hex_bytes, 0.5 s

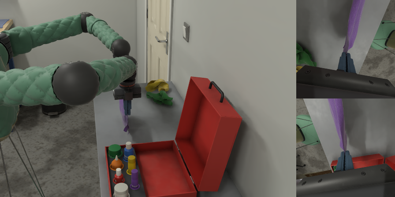R -83 689 1254, -1 100 0, 98 1 22, 2. L -122 689 1483, 0 100 0, -99 0 -17, 2. Base. Camera 831, 0 45 90, 100 -1 0

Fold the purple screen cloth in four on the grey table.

800800800800800800FB1800800800800800800FA5800800800
